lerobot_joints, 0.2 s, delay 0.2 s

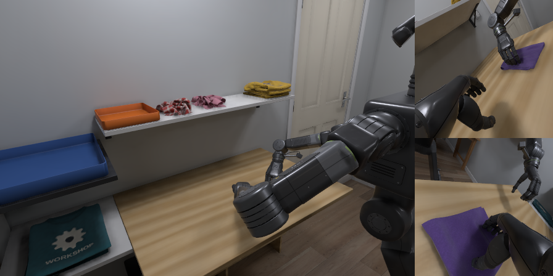R joints 58 2 -73 33 99 -73 -101, 477 7 797, 0 2 -100, -49 87 2, 73, tips 13 2 125, 21 89 126, 3 90 125, -13 85 122, -27 86 110. L joints 18 71 -55 107 47 -7 12, 409 278 867, 28 -20 -94, -77 54 -34, 60, tips 15 -9 124, 21 -84 125, 4 -85 125, -12 -84 122, -28 -87 109. Torso joints 390. Base. Camera -255 841 1493, 81 -47 -35, -52 -85 -5
{"right_j1.pos": 57.6, "right_j2.pos": 1.9, "right_j3.pos": -73.4, "right_j4.pos": 32.9, "right_j5.pos": 99.5, "right_j6.pos": -73.3, "right_j7.pos": -101.0, "right_grip.pos": 76, "right_thumb_x.pos": 13.4, "right_thumb_y.pos": 1.7, "right_thumb_z.pos": 124.6, "right_index_x.pos": 21.1, "right_index_y.pos": 88.9, "right_index_z.pos": 125.5, "right_middle_x.pos": 3.4, "right_middle_y.pos": 89.6, "right_middle_z.pos": 125.0, "right_ring_x.pos": -12.7, "right_ring_y.pos": 85.1, "right_ring_z.pos": 121.5, "right_little_x.pos": -27.4, "right_little_y.pos": 86.1, "right_little_z.pos": 109.7, "left_j1.pos": 17.8, "left_j2.pos": 71.3, "left_j3.pos": -54.9, "left_j4.pos": 107.4, "left_j5.pos": 47.3, "left_j6.pos": -6.5, "left_j7.pos": 12.2, "left_grip.pos": 63, "left_thumb_x.pos": 15.2, "left_thumb_y.pos": -9.2, "left_thumb_z.pos": 124.2, "left_index_x.pos": 21.3, "left_index_y.pos": -84.5, "left_index_z.pos": 125.2, "left_middle_x.pos": 3.5, "left_middle_y.pos": -84.5, "left_middle_z.pos": 124.9, "left_ring_x.pos": -12.4, "left_ring_y.pos": -84.3, "left_ring_z.pos": 121.9, "left_little_x.pos": -27.8, "left_little_y.pos": -86.8, "left_little_z.pos": 109.4, "t1.pos": 389.6, "forward.pos": 0.0, "left.pos": 0.0, "turn_left.pos": 0.0}

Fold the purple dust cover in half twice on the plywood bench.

{"right_j1.pos": 57.4, "right_j2.pos": 1.7, "right_j3.pos": -73.4, "right_j4.pos": 32.3, "right_j5.pos": 99.5, "right_j6.pos": -73.5, "right_j7.pos": -101.4, "right_grip.pos": 74, "right_thumb_x.pos": 15.3, "right_thumb_y.pos": 2.5, "right_thumb_z.pos": 124.6, "right_index_x.pos": 21.1, "right_index_y.pos": 88.8, "right_index_z.pos": 125.5, "right_middle_x.pos": 3.7, "right_middle_y.pos": 89.3, "right_middle_z.pos": 125.2, "right_ring_x.pos": -12.7, "right_ring_y.pos": 85.2, "right_ring_z.pos": 121.5, "right_little_x.pos": -27.5, "right_little_y.pos": 86.4, "right_little_z.pos": 109.5, "left_j1.pos": 17.9, "left_j2.pos": 71.3, "left_j3.pos": -55.0, "left_j4.pos": 107.4, "left_j5.pos": 47.4, "left_j6.pos": -6.5, "left_j7.pos": 12.1, "left_grip.pos": 63, "left_thumb_x.pos": 15.2, "left_thumb_y.pos": -9.3, "left_thumb_z.pos": 124.2, "left_index_x.pos": 21.3, "left_index_y.pos": -84.6, "left_index_z.pos": 125.2, "left_middle_x.pos": 3.6, "left_middle_y.pos": -84.7, "left_middle_z.pos": 124.9, "left_ring_x.pos": -12.4, "left_ring_y.pos": -84.5, "left_ring_z.pos": 121.9, "left_little_x.pos": -27.7, "left_little_y.pos": -86.6, "left_little_z.pos": 109.4, "t1.pos": 389.5, "forward.pos": -18.1, "left.pos": 0.0, "turn_left.pos": 0.0}
